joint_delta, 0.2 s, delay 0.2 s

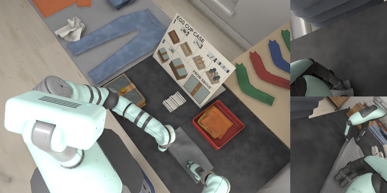R joints 13 28 -18 83 95 -90 -54, 373 -203 15, 0 4 -100, 1 100 4, 48, tips 13 9 105, 18 69 105, 3 69 105. L joints 37 9 -65 82 62 -100 -45, 359 -7 24, 57 30 -77, 61 47 63, 1, tips 13 -34 103, 18 -48 105, 4 -49 105. Torso joints 341. Base. Camera 87 -229 1228, 24 36 -90, 82 -57 0

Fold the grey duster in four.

R500499501496502500495504t500496500i500500500m500500500 L491507495532504477524522t500513501i500491501m500491501 B500500500
